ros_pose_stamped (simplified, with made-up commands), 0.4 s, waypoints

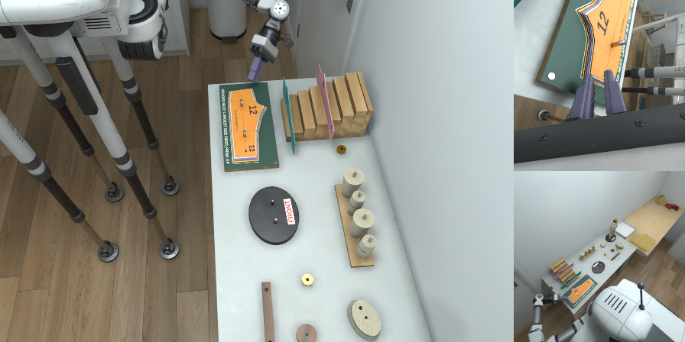R 542 54 54, -44 -72 -54, -42 -36 83, 14. Base. Camera 463 -881 1010, 5 52 -85, 100 -9 1
pose: {position: {x: 0.5418, y: 0.0535, z: 0.0536}, orientation: {x: 0.820, y: -0.310, z: -0.089, w: 0.472}}
gripper: {position: 0.0138}
base: {forward: 0.0000, left: 0.0000, turn_left: 0.000}

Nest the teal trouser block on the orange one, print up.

pose: {position: {x: 0.5777, y: 0.0570, z: 0.0601}, orientation: {x: 0.763, y: -0.422, z: 0.108, w: 0.478}}
gripper: {position: 0.0221}
